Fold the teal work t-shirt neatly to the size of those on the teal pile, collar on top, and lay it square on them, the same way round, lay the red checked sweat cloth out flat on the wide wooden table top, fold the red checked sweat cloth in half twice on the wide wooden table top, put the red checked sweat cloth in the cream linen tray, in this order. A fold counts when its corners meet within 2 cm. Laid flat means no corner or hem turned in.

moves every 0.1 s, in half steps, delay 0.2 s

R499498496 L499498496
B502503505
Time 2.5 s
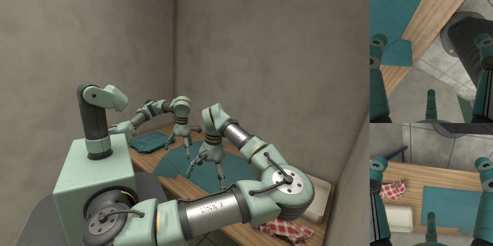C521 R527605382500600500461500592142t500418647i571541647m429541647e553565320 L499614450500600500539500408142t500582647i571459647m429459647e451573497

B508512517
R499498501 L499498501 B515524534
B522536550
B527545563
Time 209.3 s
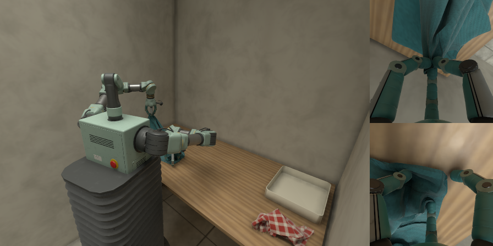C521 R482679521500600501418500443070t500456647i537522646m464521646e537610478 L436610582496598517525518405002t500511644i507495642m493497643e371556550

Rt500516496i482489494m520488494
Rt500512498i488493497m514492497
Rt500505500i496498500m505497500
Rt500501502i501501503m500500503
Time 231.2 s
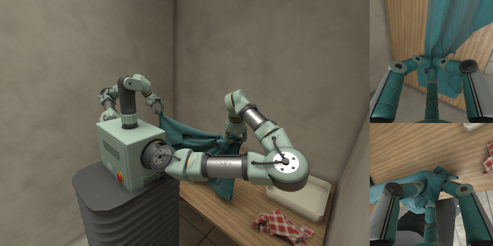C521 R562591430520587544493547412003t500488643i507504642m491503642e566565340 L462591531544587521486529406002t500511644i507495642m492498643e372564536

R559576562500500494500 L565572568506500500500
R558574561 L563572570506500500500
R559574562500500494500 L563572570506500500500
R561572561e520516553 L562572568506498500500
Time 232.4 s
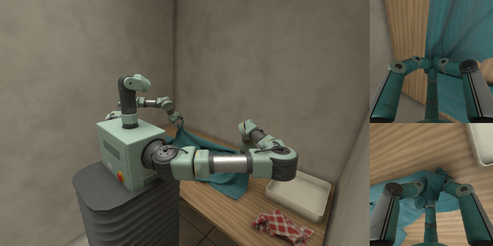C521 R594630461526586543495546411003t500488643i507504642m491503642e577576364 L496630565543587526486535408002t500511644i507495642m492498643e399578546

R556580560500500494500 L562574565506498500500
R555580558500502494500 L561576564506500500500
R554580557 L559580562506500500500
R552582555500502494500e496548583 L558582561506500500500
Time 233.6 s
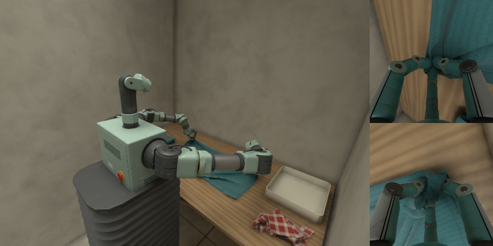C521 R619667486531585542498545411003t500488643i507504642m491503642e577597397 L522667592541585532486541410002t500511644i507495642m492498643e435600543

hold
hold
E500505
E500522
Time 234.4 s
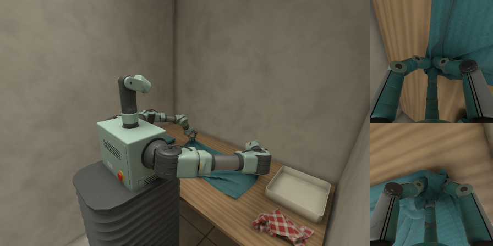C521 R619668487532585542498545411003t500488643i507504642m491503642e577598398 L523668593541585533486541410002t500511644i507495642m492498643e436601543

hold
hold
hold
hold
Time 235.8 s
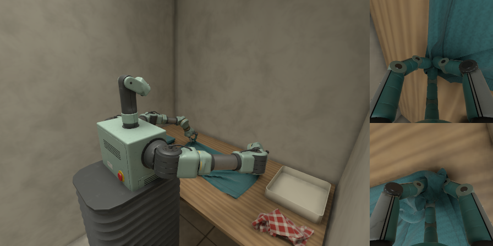C521 R623672490532585542498545410003t500488643i507504642m491503642e575601403 L525673595541585532486541410002t500511644i507495642m492498643e440604541

R503500503 Lt500482489i479513483m523511483
R501496501t500514492i483490488m519492488 Lt500486492i483510488m518508488
R501494501t500501499i499499499m503501499 Lt500488494i485509490m516507490
R501492501t500491503i510506504m492507504 Lt500492496i490506494m511504494
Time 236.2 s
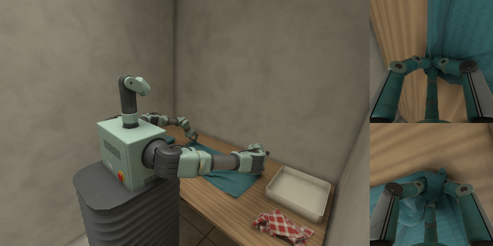C521 R625674491532585542498545411003t500488643i507504642m491503642e574603406 L525674596541585533486541410002t500511644i507495643m492498643e443606540

R501492501t500490503i512507504m490509504 Lt500502500i502500500m500497500
R500492503t500485503i517510504m485511504 Lt500510502i511494503m490492503
R500494503t500495501i507504502m493504502 Lt500509503i510494504
Rt500492500i508505500m492504500 Lt500513502i513492503m487491503
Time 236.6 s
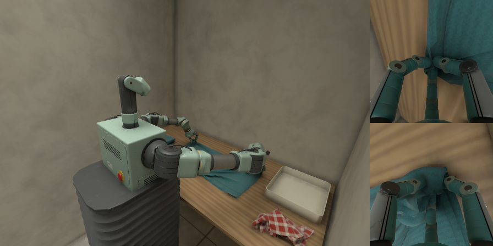C521 R626673492532585542498545410022t500479646i516509646m484510646e573603407 L525674596541585533486541410005t500512644i509495643m491496644e443606540

R499494501 Lt500507501i508496501m492495501
Rm496502500
Ri502501500 Li501499500m499500500
R497496497
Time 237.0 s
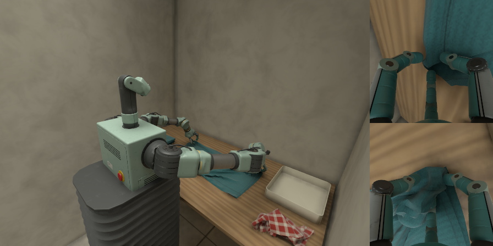C521 R626673492532585542498545411043t500470647i525515647m475515646e573603408 L525674596541585533486541410034t500525647i521488647m478487647e443606540

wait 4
L497496494
hold
hold
hold
R500488500t500498500i502501500m498501500 L493484496t500502500i502499500m498499500
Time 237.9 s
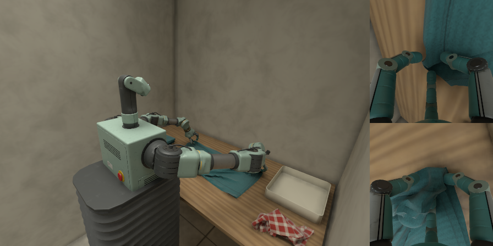C521 R626673492532585542498545411045t500469647i526515647m474515647e573603408 L525674595541585533486541410035t500526647i522487647m478488647e442606540

R503478503t500496500i504502500m496502500 L490472495t500504500i503499500m497498500
R507462504t500497500 L485454495t500503500m497498500
R506448503t500497500i503502500m497502500 L482442495t500503500i503498500m497498500
R503436497t500498500i502501500m498501500 L479434495t500502500i503498500m497498500
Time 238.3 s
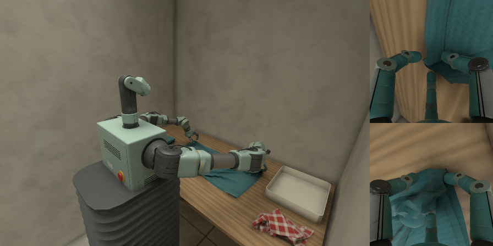C521 R627671493532585542498545411050t500467647i528517647m472516647e573602409 L525672595541585533486541410040t500528647i524486647m476486647e441605540

R496430493t500496500i503502500m497502500 L479436495t500503500i503498500m497498500
R493432487t500497500 L482444495t500503500i503499500
R490440487i502501500 L485454495i502499500m498499500
R493460490 L490470495
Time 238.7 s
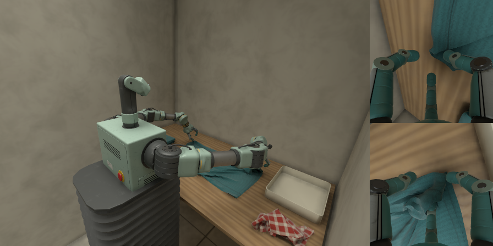C521 R628662493532585542498545411057t500463647i532518647m468518647e574597408 L522662595541585533486541410047t500531647i527484647m473484647e436599543

R494478494
hold
hold
hold
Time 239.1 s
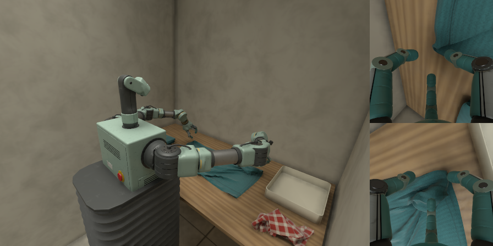C521 R627655492532585542498545411060t500462647i533519647m467519647e575593405 L520658595541585533486541410050t500533647i529484647m471483647e433595544

hold
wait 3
R490496493499504501500t500499500i501500500m499500500 L492494486499498501500t500501500i501499500m499499500
R482494484499506501500i502501500m498501500 L487492471497492500500t500502500i502499500m498499500
R471490472497510506500t500499500 L479486451493486501500
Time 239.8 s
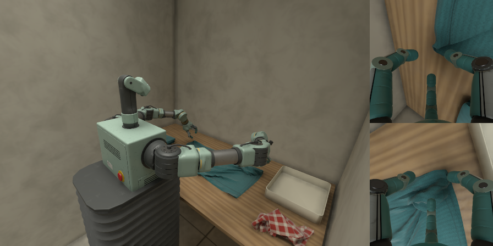C521 R627655492532585542498545411060t500462647i533519647m467519647e575592405 L521658595541585533486541410050t500533647i529484647m471483647e433595544

R464488462496512507500t500498500 L472482436493480501500t500503500i502499500m498499500
R452488455495516510500 L463478417489474503500
R445490448494520511500t500498500i501501500m499501500 L456480404486470502500t500502500i502499500m498499500
R441492443494522514500 L453480395484466504500
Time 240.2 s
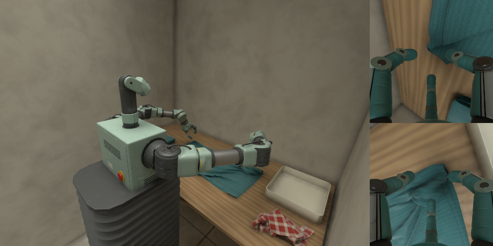C521 R623655488532586539493543410063t500461647i534520647m466520647e576590401 L518656589539586533492539408055t500535647i531482647m469482647e429593545

R439492442494524514500t500498500i502501500m498501500 L451484393484464504500t500502500i502499500m498499500
R441494443493524515500t500499500 L452486394484464504500
R442498445491524514500t500498500i502501500m498501500 L452490394484464504500t500502500i502499500m498499500
R443500446491524514500t500499500 L452492397483464502500
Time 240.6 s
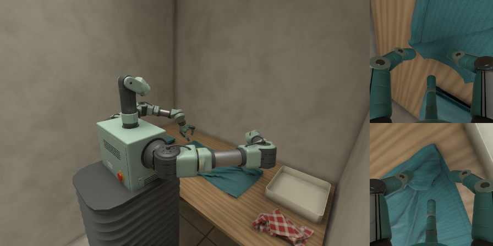C521 R614654479530590533479540411066t500459647i535521647m465520647e578587393 L510653572531589533509531405059t500538647i532481647m468481647e422588547

R445500448493524513500t500498500i502501500m498501500 L453496398483464502500t500502500i502499500m498499500
R446504449494524514500t500499500 L453498401483464502500i502499500m498499500
R448506451493524515500t500498500m498501500 L456500401483464505500t500503500i503498500m498498500
R450508453493524515500t500499500 L456504404483464505500i502499500m498499500
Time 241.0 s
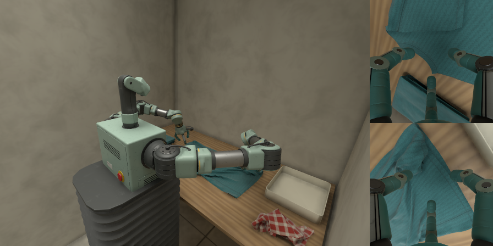C521 R604654470527593525463534413070t500457647i537521647m463521647e579584387 L502653555523593530528523407063t500540647i534480647m466480647e419585547

R452510455491524514500t500498500i502501500 L456508404483464505500t500503500i502499500m498499500
R455512455493522513500m499501500 L456512407484464504500m498499500
R453514456493522513500t500498500i502501500m498501500 L456514407484464504500t500502500i502499500m498499500
R454516458494524514500 L457518411484466504500i502499500m498499500
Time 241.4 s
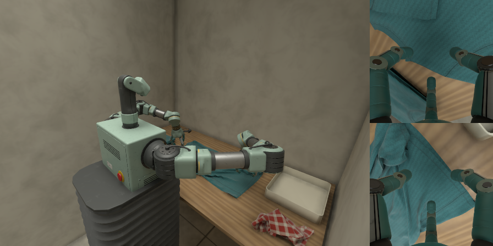C521 R596656462522596518449527418073t500455647i538522647m462522647e579584383 L494653539515596525547515413068t500543647i536479647m464479647e419585547

R457520461493524515500m498501500 L457520411483466502500t500502500i502498500m498499500
R460522461493524515500t500499500i501501500 L457524414483464502500i502499500m498499500
R461524462493524515500t500498500i502501500e500510494 L458528415483464502500t500503500i502499500m498499500
R463526464493524513500m499501500e500510494 L460530417484464504500t500502500i502499500m498499500
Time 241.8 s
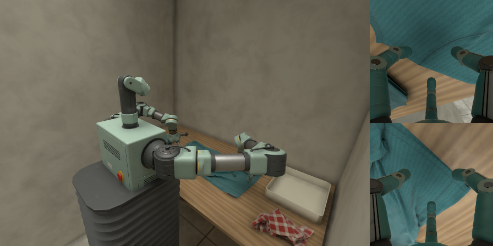C521 R588659455516598512436520425076t500454647i540523647m460523647e579585379 L486656524509598519564509423073t500544647i538478647m462478647e421589547

R464528465493524513500t500498500i502501500m498501500 L460532420484464504500t500502500i502499500m498498500
R464530468493522513500 L460536420484464504500i502499500m498499500
R465530469494522514500t500498500 L461538424483466502500t500502500i502498500m498499500
R470528474494520514500t500499500i501501500 L464536433486470502500i502499500m498499500
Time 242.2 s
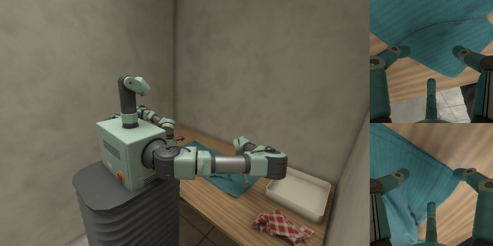C521 R582663449510599506425511434080t500452647i541524647m459524647e579587377 L479662510504599511578504438077t500547647i540477647m460477647e422596546

R477526478494518511500t500498500i502501500m498501500 L468532443489474503500t500503500i502499500m498499500
R482520484496514507500t500499500 L477524456491480503500i502499500m498499500
R486516488497510506500m499501500 L482520467493484501500
R490516493 L491520481
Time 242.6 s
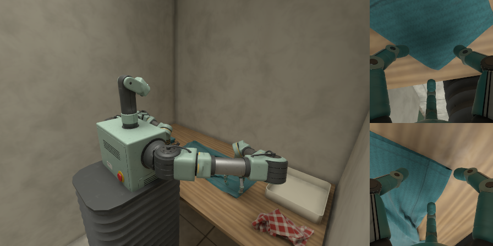C521 R577669445502600501417503444083t500450647i543525647m457525647e579590376 L473668498501600503588501453082t500549647i542476647m458476647e423605545

R496522496 L493524490
R497530497 L497532497
R499538499 L499538499
R497538500 L497536500
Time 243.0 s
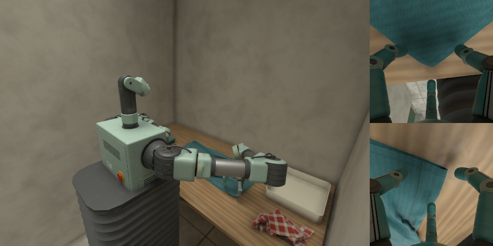C521 R575672443500600500415500447085t500450647i544525647m457525647e579593376 L471672494500600500592500460085t500551647i544475647m457475647e423609544

R497530500 L497530500
R497518500 L497518500
hold
hold
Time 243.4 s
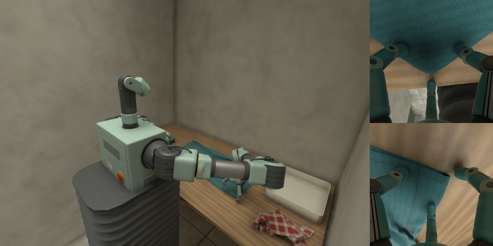C521 R575679443499600500415499448085t500450647i544525647m457525647e578596377 L471678494500600500591500460085t500551647i544475647m457475647e422613543

Ri499500500m500499500 Li499500500
Rt500506500i492496500m507495500 Lt500493499i491505499m509505499
Rt500512499i485491498m514491498 Lt500486498i483510497m517510497
Rt500516498i481489497m519488497 Lt500481497i478513496m522513495
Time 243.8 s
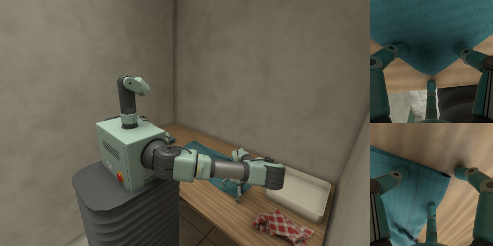C521 R575679443499600501415500448084t500450647i544525646m457525646e578596376 L471679494500600501591500460085t500551647i543475646m456475647e422613543

Rt500513498i487492497m514491498 Li485509497m514508497
Rt500509499i494496499 Lt500492500i493504500m506503500
Ri499499501m503499501 Lt500496501
Rt500503501i501501502m500500502 Lt500499501i501500502m499499502
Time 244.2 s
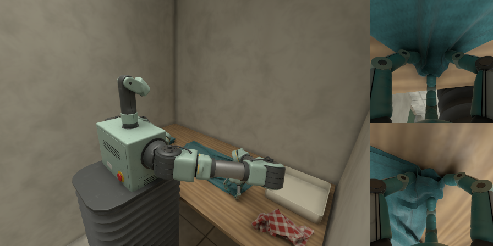C521 R575679444500600501415501447048t500464645i526515644m474515644e578597377 L471679494500600500591500460041t500532644i524486643m477487643e422614543

Rt500500501i502501501m499501501 Lt500501501i502499502m498499502
Rt500495501i506504501m494505501 Lt500507501i507496502m492496502
Rt500489501i511507501m488508502 Lt500513502i513492502m487492502
Rt500488501i512507501m486509502 Lt500514502i515491502m486492501
Rt500489501i510506501m487508502 Lt500512501i515491501
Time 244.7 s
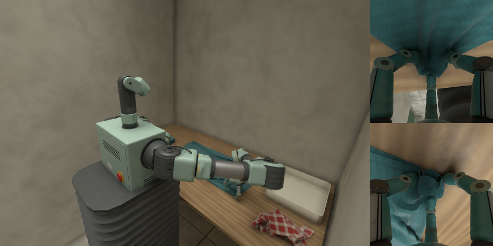C521 R575679443500600501415501447048t500466645i528516645m474514645e578597377 L471679494500600500591500460044t500532645i525486645m474485646e422614543

Rt500492501i508504501m488507502 Lt500509500i512492501m494497500
Rt500494501i506503500m490507501 Lt500507500i510494501
Rm491506501 Li508495501m498499500
Rt500502500i496498500m503499501 Lt500497500i497502500m504502499
